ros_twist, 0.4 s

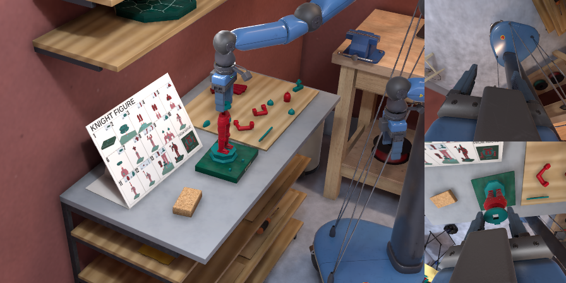R 666 50 1101, 0 1 -100, -51 -86 0, 52. L 132 215 1010, -7 1 -100, 0 -100 -1, 78. Base. Camera 849 1809 2170, -7 -82 -57, -100 8 1

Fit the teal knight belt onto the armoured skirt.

right_twist: {linear: {x: 0.002, y: 0.001, z: -0.020}, angular: {x: 0.00, y: 0.00, z: -0.03}}
right_gripper: {position: 0.042}
left_twist: {linear: {x: 0.000, y: 0.000, z: 0.000}, angular: {x: 0.00, y: 0.00, z: 0.00}}
left_gripper: {position: 0.078}
cmd_vel: {linear: {x: 0.000, y: 0.000}, angular: {z: 0.000}}
